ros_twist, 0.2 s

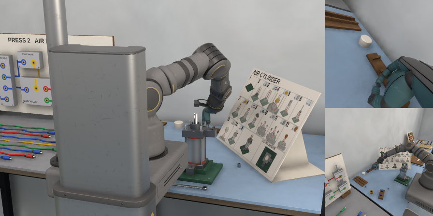R 633 -21 826, -7 16 -98, 92 39 0, 1, tips 15 28 90, 15 46 92, 6 37 53. Base. Camera -1058 -487 1414, 90 34 -27, 35 -94 -2

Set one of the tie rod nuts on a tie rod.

twist: {linear: {x: 0.000, y: 0.000, z: 0.003}, angular: {x: 0.00, y: 0.00, z: 0.00}}
gripper: {position: 0.000}
thumb: {thumb_x: 0.000, thumb_y: 0.000, thumb_z: 0.000}
index: {index_x: 0.000, index_y: 0.000, index_z: 0.000}
middle: {middle_x: 0.000, middle_y: 0.000, middle_z: 0.000}
cmd_vel: {linear: {x: 0.000, y: 0.000}, angular: {z: 0.00}}
